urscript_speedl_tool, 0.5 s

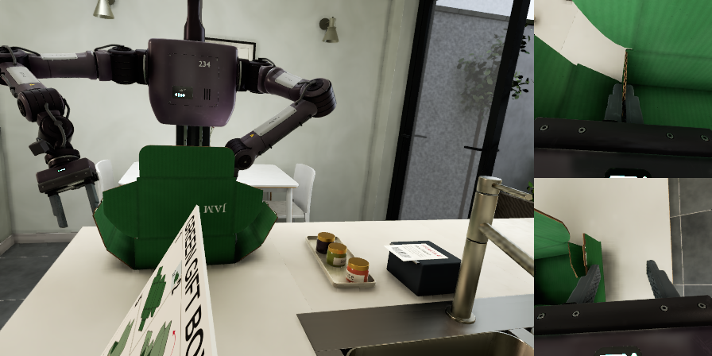R -399 280 712, 41 83 -37, -91 34 -24, 62. L -66 342 785, 22 61 -76, -96 0 -27, 2. Base. Camera 388, 1 22 97, 100 -7 0

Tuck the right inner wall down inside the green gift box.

speedl(in_tool([-0.002, -0.119, 0.003, 0.00, 0.00, 0.00]), a=5) # right
rq_move(112) # right
speedl(in_tool([0.000, 0.000, 0.000, 0.00, 0.00, 0.00]), a=5) # left
rq_move(248) # left
set_base([0.000, 0.000, 0.000])
